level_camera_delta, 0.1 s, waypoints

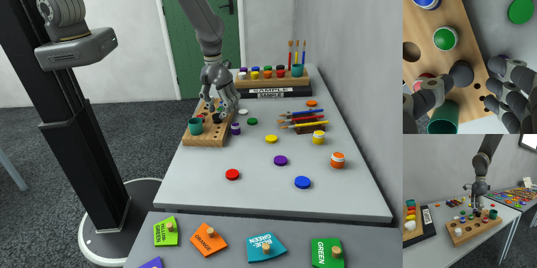R 5 435 855, 0 100 0, 78 0 -63, 43, tips 0 -34 176, 30 32 178, 0 32 178, -30 32 178. Base. Camera 530, -8 53 84, 99 14 0

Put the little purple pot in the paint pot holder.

R507498495500510500499t500499500i500500500m500500500r500499500
